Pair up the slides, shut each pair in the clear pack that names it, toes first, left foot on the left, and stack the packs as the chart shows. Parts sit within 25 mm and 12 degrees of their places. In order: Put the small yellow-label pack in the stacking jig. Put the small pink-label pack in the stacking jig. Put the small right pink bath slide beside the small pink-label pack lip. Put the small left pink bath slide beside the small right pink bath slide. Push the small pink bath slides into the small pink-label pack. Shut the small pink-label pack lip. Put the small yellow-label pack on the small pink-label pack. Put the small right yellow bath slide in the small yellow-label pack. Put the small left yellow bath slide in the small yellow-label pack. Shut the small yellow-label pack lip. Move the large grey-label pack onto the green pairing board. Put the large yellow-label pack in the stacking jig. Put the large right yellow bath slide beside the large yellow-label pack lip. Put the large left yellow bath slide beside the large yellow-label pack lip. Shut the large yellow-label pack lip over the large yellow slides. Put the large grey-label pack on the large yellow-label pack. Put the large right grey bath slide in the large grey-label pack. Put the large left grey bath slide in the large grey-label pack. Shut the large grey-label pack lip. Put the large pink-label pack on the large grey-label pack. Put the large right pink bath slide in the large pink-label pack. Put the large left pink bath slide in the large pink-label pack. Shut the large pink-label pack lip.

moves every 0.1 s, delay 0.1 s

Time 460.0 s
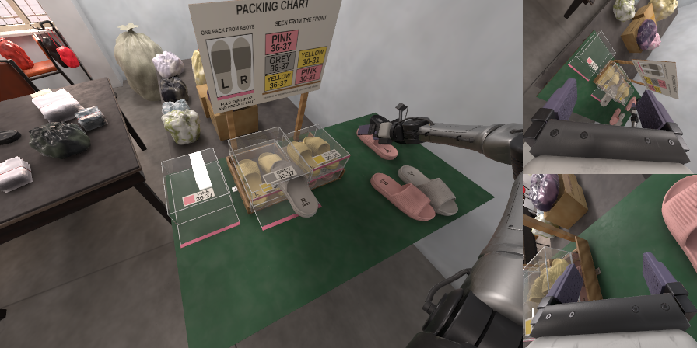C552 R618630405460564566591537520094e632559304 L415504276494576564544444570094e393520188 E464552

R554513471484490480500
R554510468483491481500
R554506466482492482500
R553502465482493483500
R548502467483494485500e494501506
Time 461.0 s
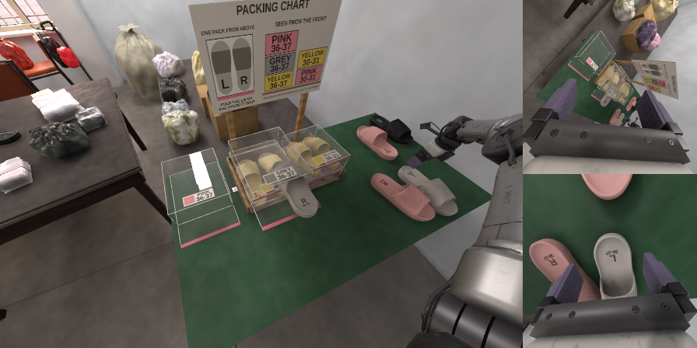C552 R665643376494599513593500538094e627561309 L415504276494576564544444570094e393520188 E464552

R501508500
hold
hold
hold
R499499504502504501500
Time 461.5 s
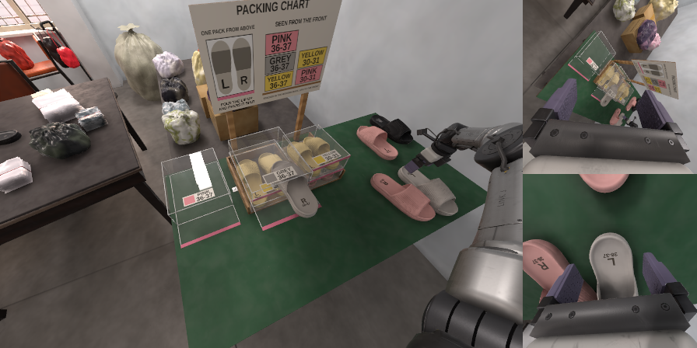C552 R666648375495599513593500538094e628564309 L415504276494576564545444570094e393520188 E464552

R499496509504509503500
R500492515508516506500
R501488520512523508500
R501486523514526510500
R502486524514527511500
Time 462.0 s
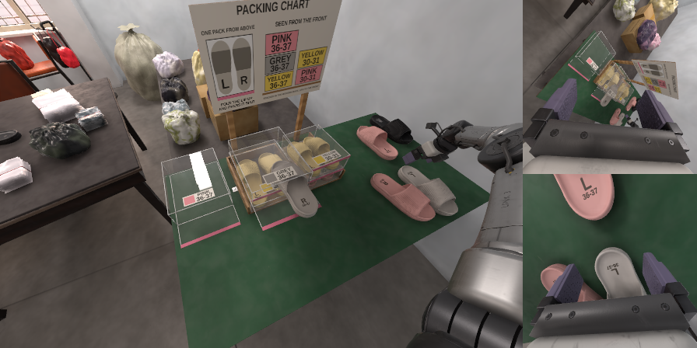C552 R666643384490594532600508506094e630564307 L415504276494576564544444570094e393520188 E464552

R503485523514528511500
R504484522514528512500
R506483520513527513500
R507484518513527513500
R508483517513527514500
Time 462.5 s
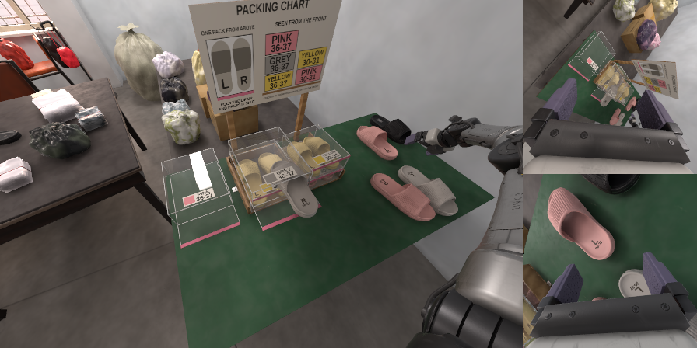C552 R669635395494581559585535461094e632563305 L415504276494576564544444570094e393520188 E464552

R509483516512526516500
R511483514512526516500
R511483512512526516500
R512484510512525517500
R513485509512525518500
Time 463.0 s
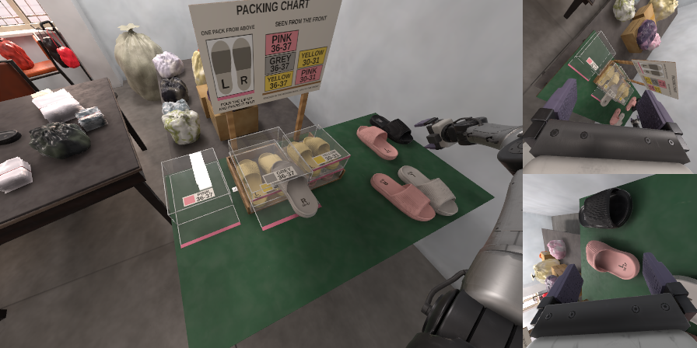C552 R674625402505565576542568440094e633562303 L415504276494576564544444570094e393520188 E464552

R513486507512525519500
R514487505512524519500
R515488504512524519500
R515488502511524519500
R514489501511523520500
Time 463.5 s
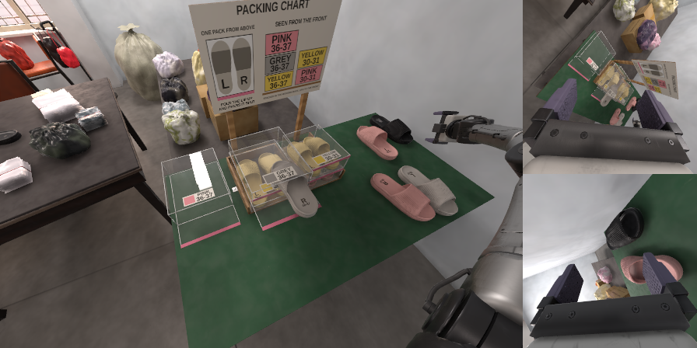C552 R682618405521551583486586450094e635561302 L415504276494576564544444570094e393520188 E464552

R514491500512523520500
R514493498512523520500
R514494496511523521500
R514495495511522521500
R514496495512522521500
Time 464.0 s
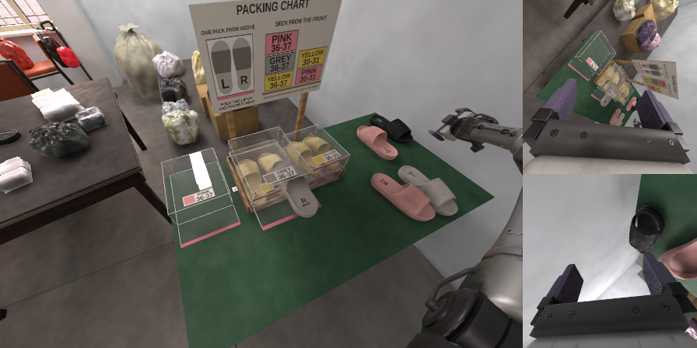C552 R689615404537546581442579482094e636562300 L415504276494576564544444570094e393520188 E464552

R512498493512523521500
R511500492511523521500
R510501492511522521500
R510502491511522521500
R509504490511523521500
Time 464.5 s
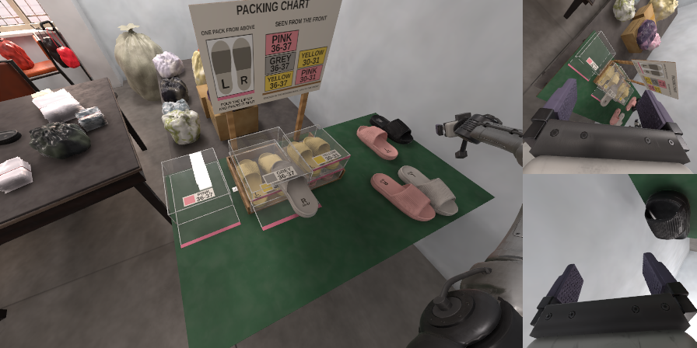C552 R696614399552547571416544533094e639563297 L415504276494576564544444570094e393520188 E464552

R507506489511523521500
R505506489511522521500
R504507489511523521500
R502509489510523521500
R499510489510523521500
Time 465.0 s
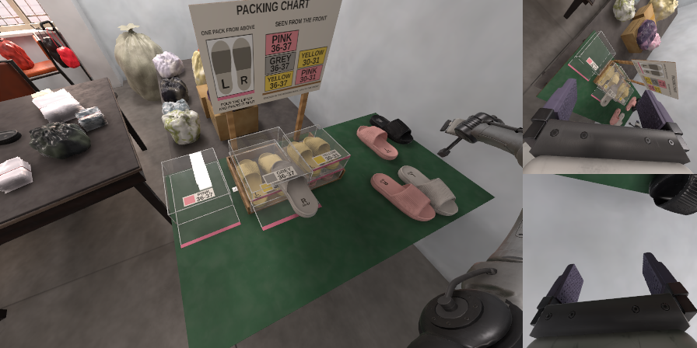C552 R699618393559557557431500572094e639564297 L415504276494576564544444570094e393520188 E464552

R498510488510523521500
R496511488509523521500
R494512489508524521500
R492513489508524521500
R489512489507524521500
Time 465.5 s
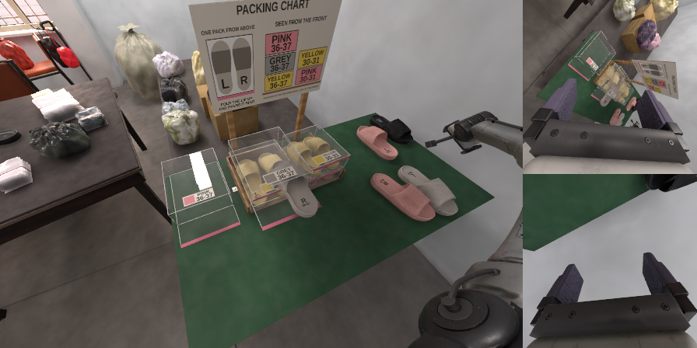C552 R696625387555572541476466591094e639565297 L415504276494576564544444570094e393520188 E464552

R487512489506524521500
R485512490506525521500
R483512490505525521500
R481511490504525522500
R479510491503525522500
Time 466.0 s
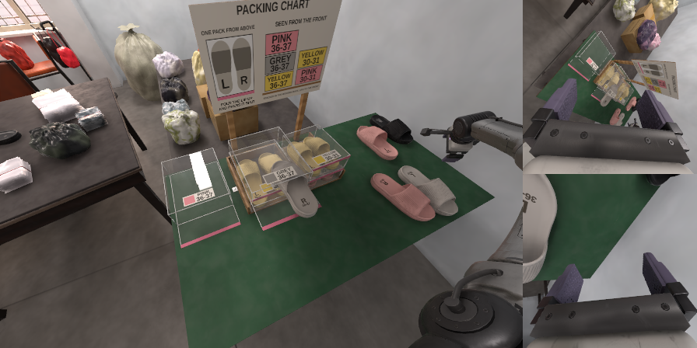C552 R688630382541587528530458586094e640565297 L415504276494576564544444570094e393520188 E464552

R477508492501525521500
R474507492500525521500
R472506492499524521500
R472506493498524521500
R473508494498522520500
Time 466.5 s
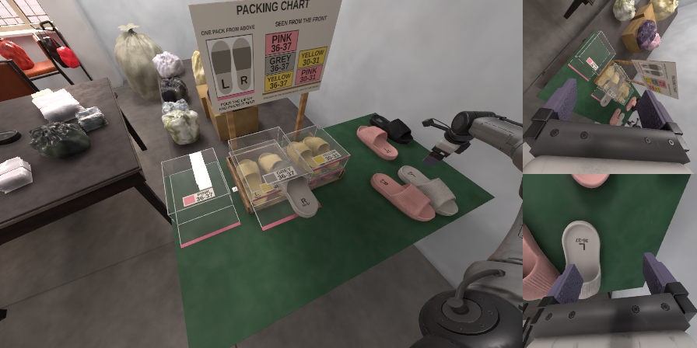C552 R673635377510598515582483555094e639567297 L415504276494576564544444570094e393520188 E464552

R476513495499519517500
R485523496499512511500
R493530497499506505500
R498526498
R500517499500500501500
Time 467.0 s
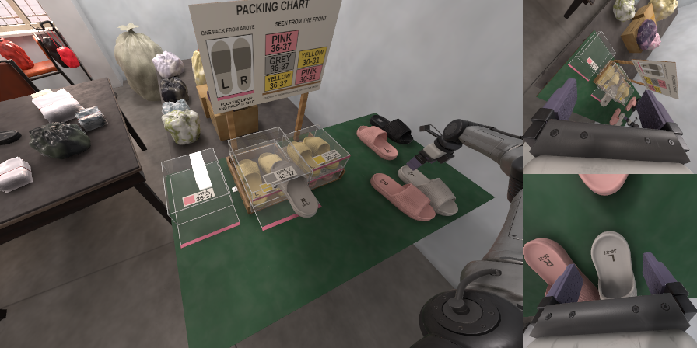C552 R666646375495599512593500537094e639571298 L415504276494576564545444570094e393520188 E464552

R501508500
hold
hold
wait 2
R501503499
R501508498
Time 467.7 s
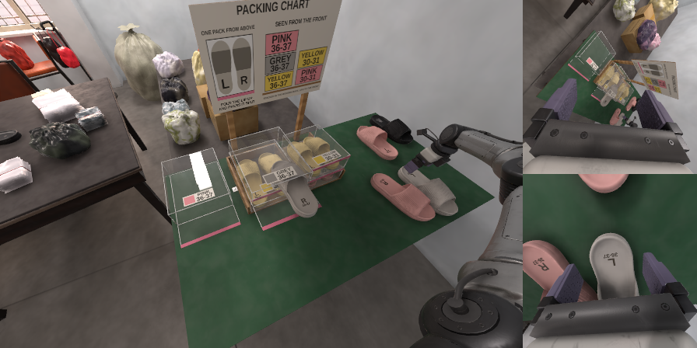C552 R666649375495599512593500537094e638574299 L415504276494576564544444570094e393520188 E464552

R501516497
R501522496
R501523496500500499500
R501521496
R502518497
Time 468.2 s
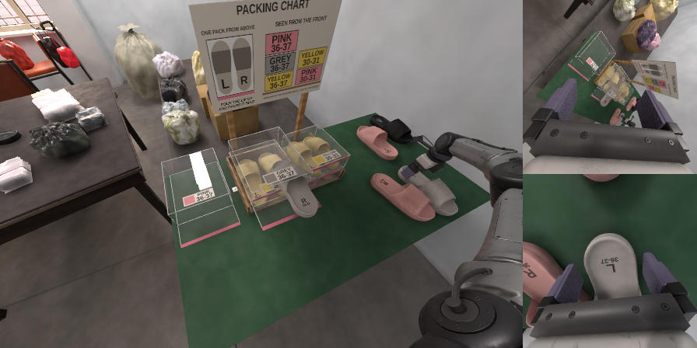C552 R666658373495599512593500537094e636580300 L415504276494576564545444570094e393520188 E464552

R501516498
R500510499
hold
hold
R501499500500500500460
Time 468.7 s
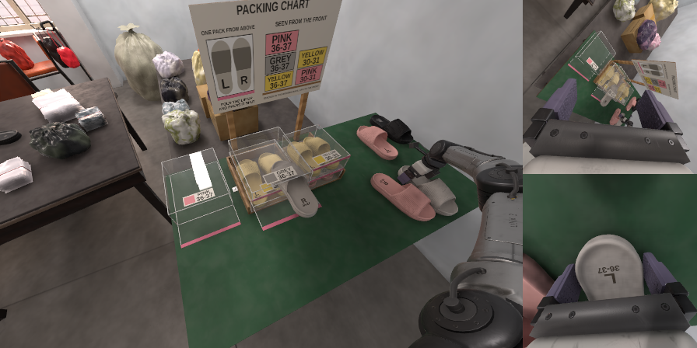C552 R667664372495599512593500537094e635583301 L415504276494576564545444570094e393520188 E464552

R500499500500500500460
R500500500500500500460
hold
R500500500500500500460
R500500500500500500490
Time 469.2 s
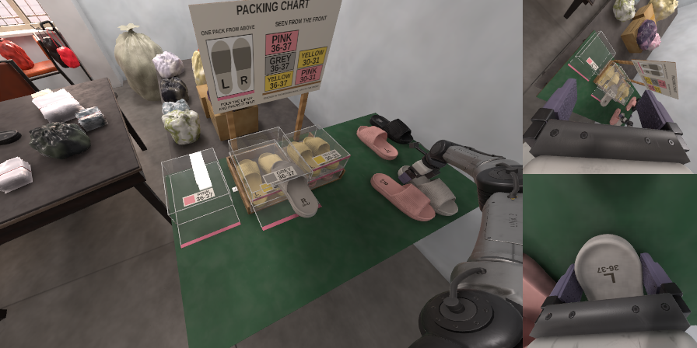C552 R667664372496599512593500537085e635583301 L415504276494576564544444570094e393520188 E464552

R500500500500500500490
R500500501500500500490
hold
hold
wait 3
R500486500501500501500
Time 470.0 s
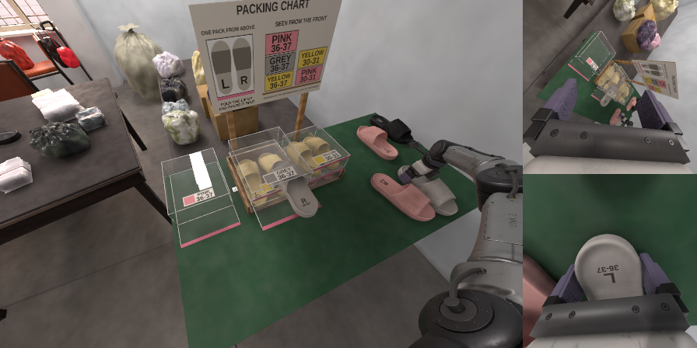C552 R667664372496599512593500537084e635584301 L415504276494576564544444570094e393520188 E464552

R500471500
R501458500
R500451500
R500448500
R500450499
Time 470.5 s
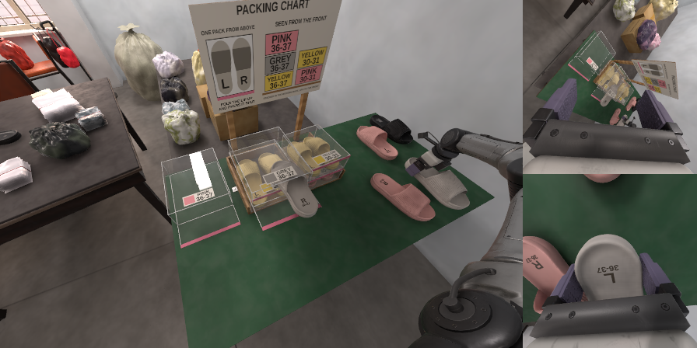C552 R667648372495599514593500537084e639569297 L415504276494576564544444570094e393520188 E464552

R500462500
R500476500
R499489500
hold
hold
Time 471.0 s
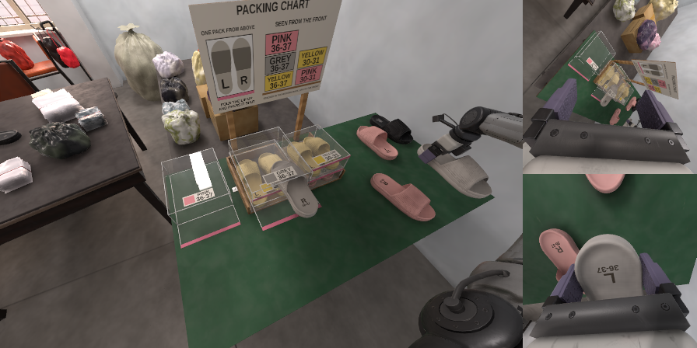C552 R667630372495599513593500537084e641558294 L415504276494576564544444570094e393520188 E464552

R501500500
hold
B501505500
B503514500
B505524500
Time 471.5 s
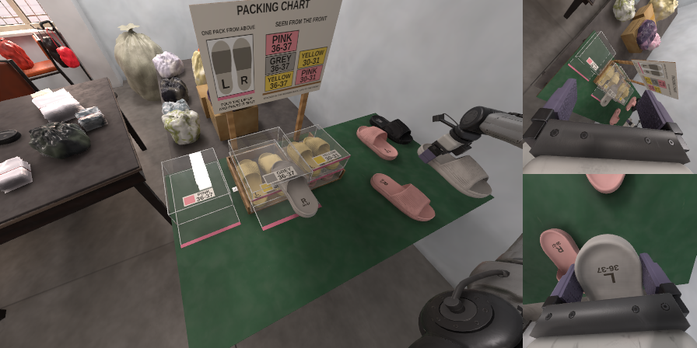C552 R667630373495599513593500537084e641559294 L415504276495576565544444570094e394520188 E464552

B508534500
B510542500
B511549500
B512555500
B513560500
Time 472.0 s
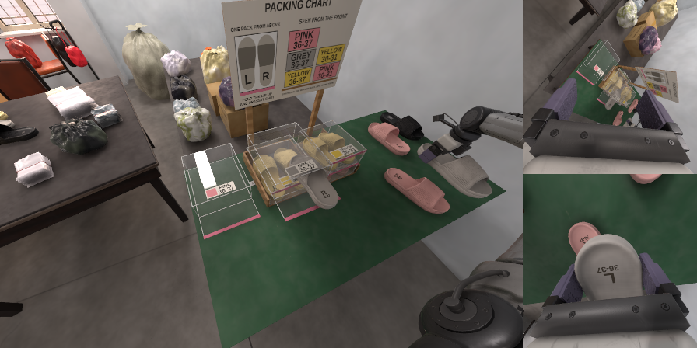C552 R667630372495599513593500537084e640559294 L415504276494576565544444570094e393520188 E464552

B514563500
B515565501
B515566501
B514565500
B514562500
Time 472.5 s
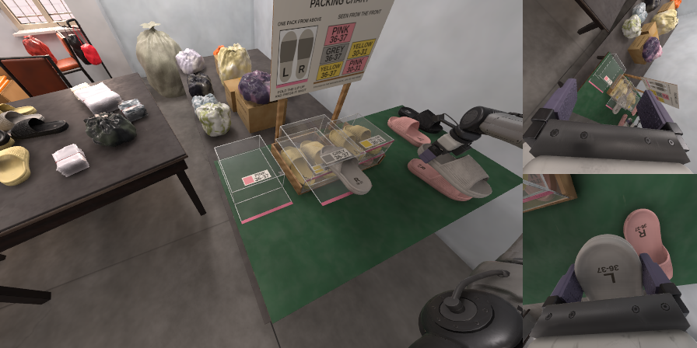C552 R667630372495599513593500537084e641559294 L415504276494576564545444570094e393520188 E464552

B514558500
B512552500
B510545500
B508537500
B506529500
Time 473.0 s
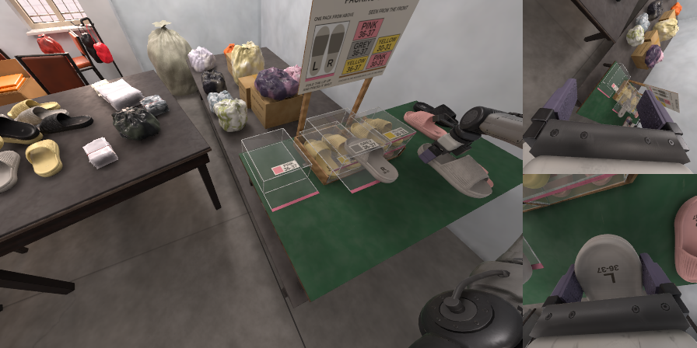C552 R667631372495599513593500537084e641559294 L415504276494576564545444570094e394520188 E464552

B504520500
B503510500
hold
hold
hold
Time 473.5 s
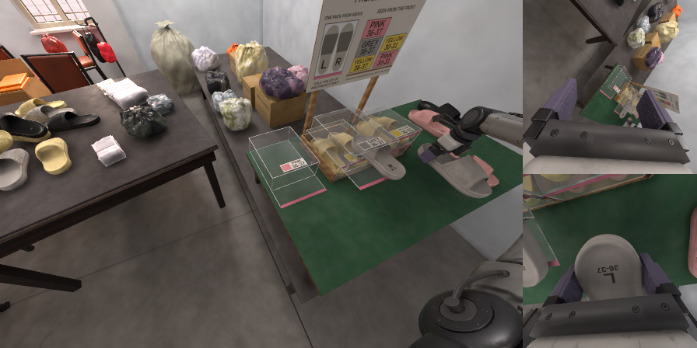C552 R667630372495599514593500537084e641559294 L415504276494576565544444570094e393520188 E464552

hold
hold
hold
hold
hold
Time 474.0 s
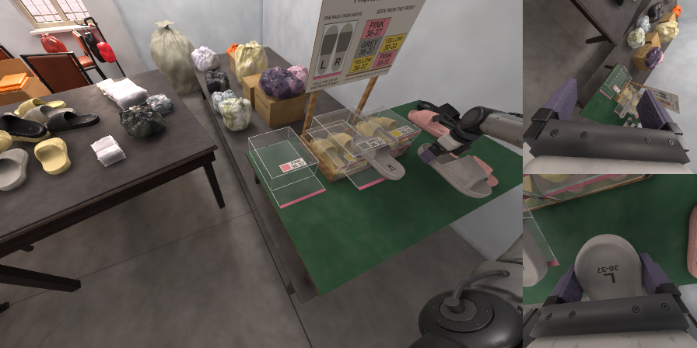C552 R667630372495599513593500537084e641559294 L415504276494576564545444570094e393520188 E464552

hold
R499499500500499500500
R498494497500495500500
R495488493500490500500
R490478487499482500500
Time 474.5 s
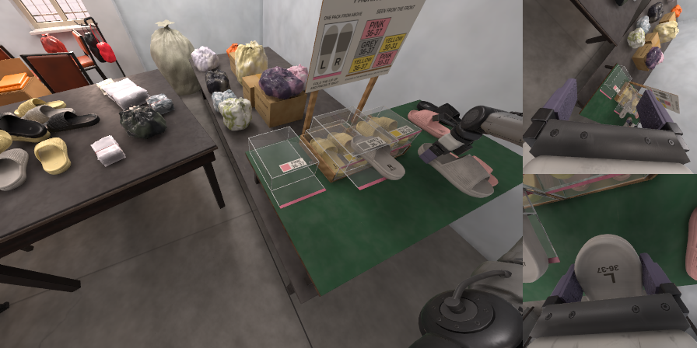C552 R666628371494599513590500544084e641555292 L415504276494576564545444570094e393520188 E464552

R485472482499474500500
R483472479500469500500
R481476477499467500500
R481482477499467500500
R481486477499467501500
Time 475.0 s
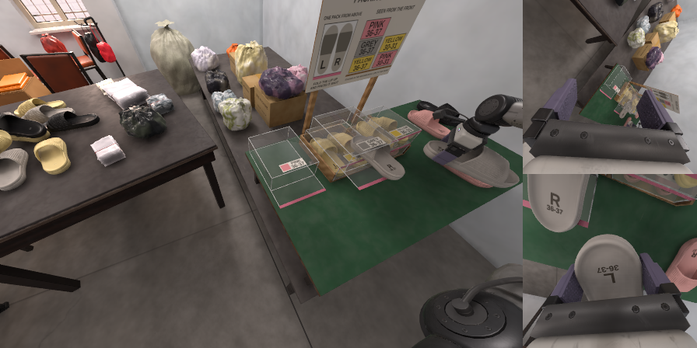C552 R657616361489599508557499582084e643543284 L415504276494576564544444570094e393520188 E464552

R481490477499467501500
R482492477499466500500
R482494477499466500500
R482495477499467500500
R482496478500467500500
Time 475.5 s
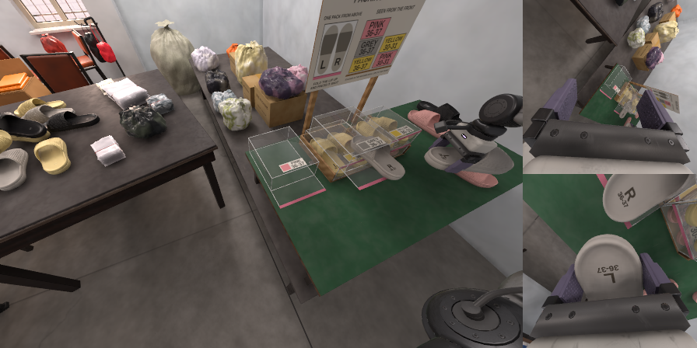C552 R646611347486599498491500600084e646536272 L415504276494576564544444570094e393520188 E464552

R482497477500467500500
R482500477499468500500
R483501478499468500500
R483502478500467501500
R483503478500467501500
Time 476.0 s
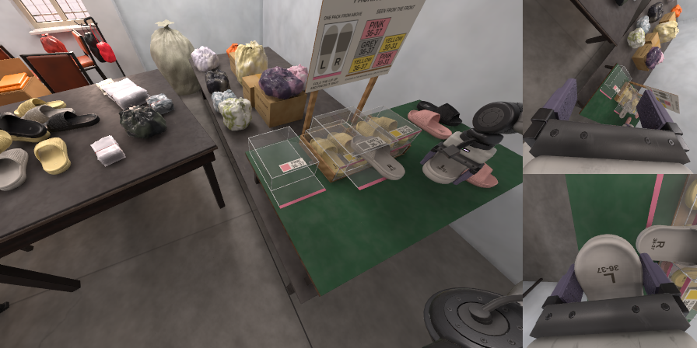C552 R636611335489599491434500575084e648534264 L415504276494576564544444570094e393520188 E464552

R483505478500467500500
R483506478500467499500
R483508478500467500500
R483510478500468500500
R483514478500468500500
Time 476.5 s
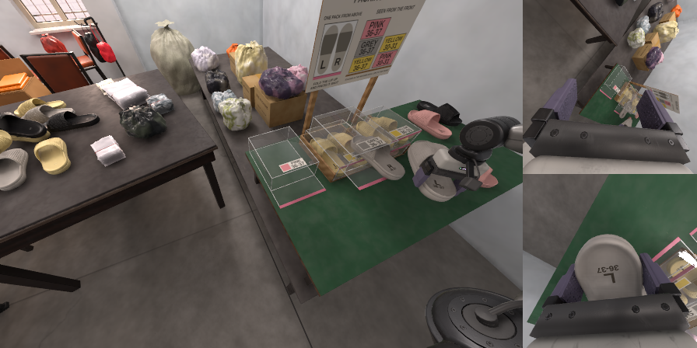C552 R628614324496599486404500527084e649533259 L415504276494576564544444570094e393520188 E464552

R483520479500467500500
R483526480500469500500
R485528481500472500500
R489522486500479500500
R493515491500486501500
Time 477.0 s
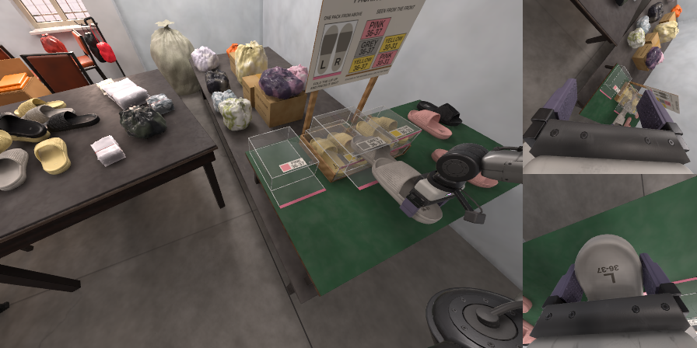C552 R619627313505599486405500470084e650535259 L415504276494576564544444570094e393520188 E464552

R497507496
R499501500500498500500
hold
hold
R498502504501501500500
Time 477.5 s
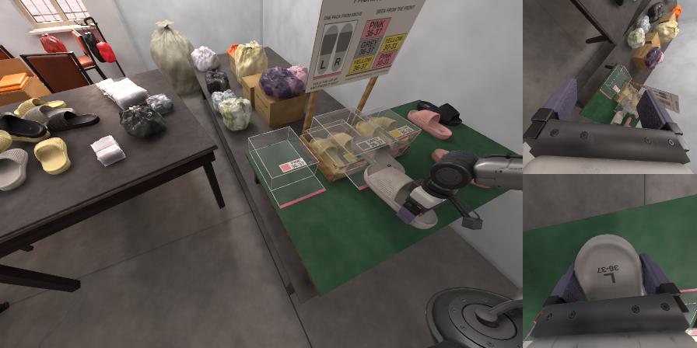C552 R618630311506599487408500461084e650536261 L415504276494576564544444570094e393520188 E464552

R496504510
R492507519
R489510527
R488512531501500500500
R488511531
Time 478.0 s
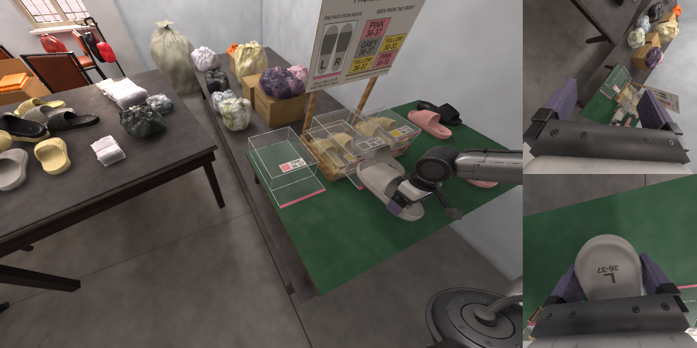C552 R613634322506599487408500462084e649543272 L415504276494576564544444570094e393520188 E464552

R488509530
R488508529
R488506529
R488504528
R489503527
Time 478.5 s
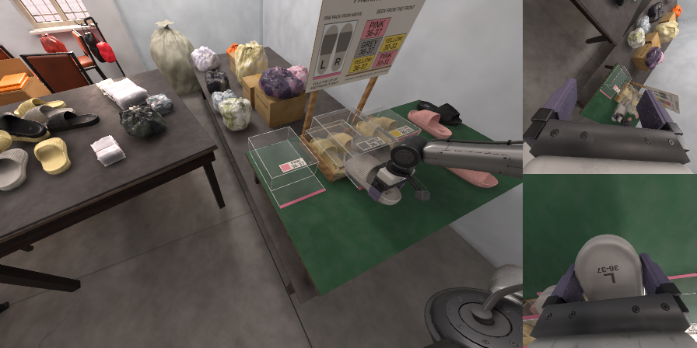C552 R607638338505599487408500462084e646555285 L415504276494576564544444570094e393520188 E464552

R489502526
R489500526
R490500524500500500510
R494501515
R498500505501500500500
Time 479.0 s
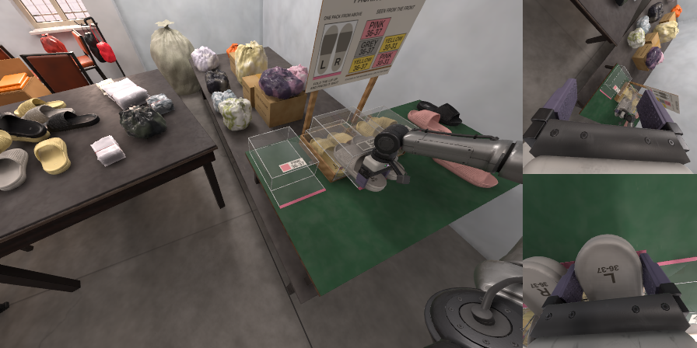C552 R602639350505599487408500462084e642563292 L415504276494576564544444570094e393520188 E464552

hold
hold
hold
hold
hold
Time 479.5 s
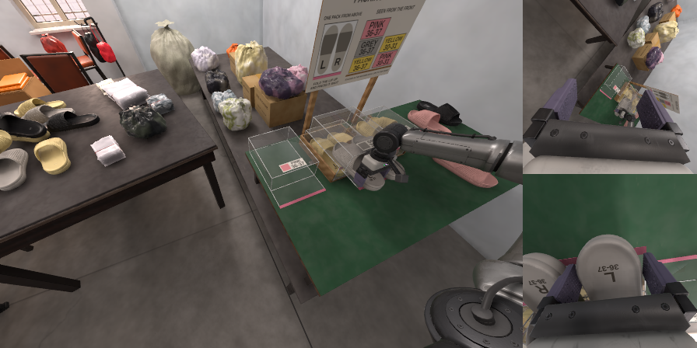C552 R601639351505599488408500462094e642564293 L415504276494576564545444570094e393520188 E464552

R501496498
R502491496
R505484492
R509481488502500501500
R518487485505500503500e512477474
